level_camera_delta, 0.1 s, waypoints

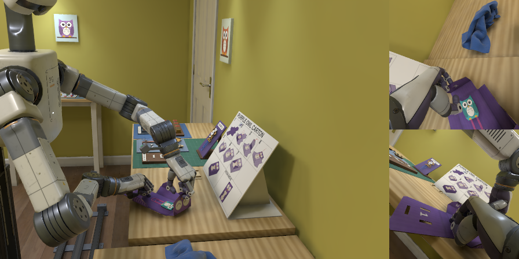R -151 583 1110, 52 79 31, 69 -61 40, 0, tips 21 44 80, 17 48 125, 6 44 74, -10 40 66, -23 39 59. L -35 537 1020, -7 100 6, -79 -9 61, 17, tips 17 -26 106, 17 -71 107, 6 -44 74, -10 -40 66, -22 -39 60. Base. Camera 593, 1 28 96, 100 -3 0

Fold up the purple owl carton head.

R499507499499501500500t500500500i501494498m500500501r500500500l500500500 L515510501500500500498t500498500i500500500m499500500r500500500l500500499 B500500500
